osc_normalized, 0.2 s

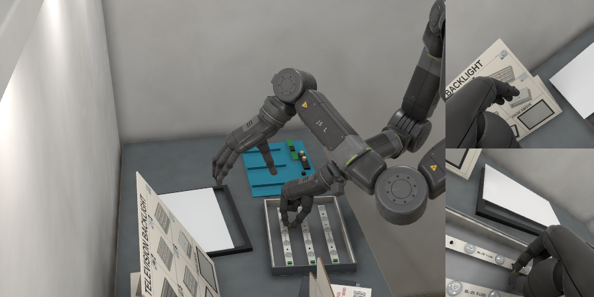R 434 -80 822, 20 -4 -98, 93 -30 20, 0, tips 15 37 124, 16 56 126, 6 44 65, -9 41 58, -21 40 53. L 554 65 1053, 0 0 -100, -100 0 0, 96, tips 15 12 123, 21 -106 124, 4 -106 125, -13 -107 122, -28 -104 102. Base. Camera 685 1439 1827, -5 -89 -46, -99 9 -5

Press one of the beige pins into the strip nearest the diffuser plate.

[-0.005, 0.001, 0.020, 0.000, 0.000, 0.000, 1.00, 0.000, 0.000, 0.000, 0.000, 0.000, 0.000, 0.000, 0.000, 0.000, -0.001, 0.010, -0.007, -0.003, 0.006, -0.005, 0.000, 0.000, 0.000, 0.000, 0.000, 0.000, -1.00, 0.000, 0.000, 0.000, 0.000, 0.000, 0.000, 0.000, 0.000, 0.000, 0.000, 0.000, 0.000, 0.000, 0.000, 0.000, 0.000, 0.000, 0.000]
